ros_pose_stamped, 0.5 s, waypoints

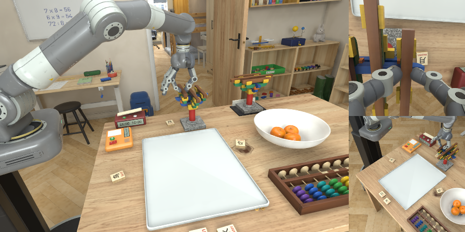R 711 100 222, -6 2 -100, -96 27 6, 10, tips 0 -19 175, 30 94 177, 0 14 177, -30 95 176. Base. Camera 276 -743 552, 37 81 -45, 89 -44 -7
pose: {position: {x: 0.7112, y: 0.0998, z: 0.2224}, orientation: {x: 0.602, y: -0.798, z: -0.025, w: 0.019}}
gripper: {position: 0.0097}
thumb: {thumb_x: 0.0000, thumb_y: -0.0185, thumb_z: 0.1749}
index: {index_x: 0.0303, index_y: 0.0943, index_z: 0.1765}
middle: {middle_x: 0.0000, middle_y: 0.0145, middle_z: 0.1773}
ring: {ring_x: -0.0303, ring_y: 0.0946, ring_z: 0.1760}
base: {forward: 0.0000, left: 0.0000, turn_left: 0.000}

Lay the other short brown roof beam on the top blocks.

pose: {position: {x: 0.7113, y: 0.1006, z: 0.2108}, orientation: {x: 0.602, y: -0.798, z: -0.021, w: 0.019}}
gripper: {position: 0.0000}
thumb: {thumb_x: 0.0000, thumb_y: -0.0024, thumb_z: 0.1680}
index: {index_x: 0.0303, index_y: 0.0942, index_z: 0.1766}
middle: {middle_x: 0.0000, middle_y: -0.0098, middle_z: 0.1660}
ring: {ring_x: -0.0303, ring_y: 0.0944, ring_z: 0.1761}
base: {forward: 0.0001, left: 0.0000, turn_left: 0.001}
